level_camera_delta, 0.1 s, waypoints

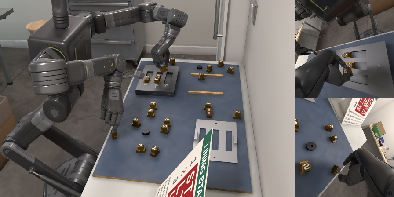R -159 726 938, -25 97 -5, 22 0 -98, 17, tips 15 24 125, 15 69 126, 6 44 74, -10 40 66, -22 39 60. L 37 697 1327, 17 98 -6, 91 -13 39, 7, tips 15 -31 124, 16 -61 125, 7 -45 63, -10 -43 56, -22 -42 51. Base. Camera 1670, -2 55 84, 100 5 0

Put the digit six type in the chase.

R500500499500499500501t500500500i500500500m500500500r500500499l500500500 L483502514499555496493t502488496i502511496m500500500r500501500l501500500 B500500500
